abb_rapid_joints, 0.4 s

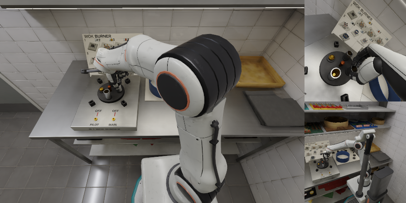R joints -35 14 107 -48 39 51, 601 305 138, -1 0 -100, 100 0 -1, 27, tips 21 42 176, 33 90 178, 9 90 178, -15 61 80, -31 59 72. Torso joints 512. Base. Camera 16 151 711, 60 -6 -80, -10 -100 0
MoveAbsJ [-34.6,14.0,106.7,-47.6,39.0,51.3], vmax, fine, tool0;
g_MoveTo 26.9;
Set_thumb [21.1,41.5,176.0];
Set_index [33.0,89.6,177.7];
Set_middle [8.8,89.9,177.6];
Set_ring [-14.5,60.6,79.6];
Set_little [-31.1,59.4,72.4];
Set_torso [512.4];
Set_base [0.0,0.0,0.0];

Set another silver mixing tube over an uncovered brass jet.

MoveAbsJ [-34.7,14.3,107.1,-48.2,38.4,52.4], vmax, fine, tool0;
g_MoveTo 11.9;
Set_thumb [22.2,52.1,174.0];
Set_index [32.0,84.2,176.5];
Set_middle [8.8,85.3,176.1];
Set_ring [-14.8,61.0,79.1];
Set_little [-30.4,59.3,72.5];
Set_base [0.1,0.2,0.0];
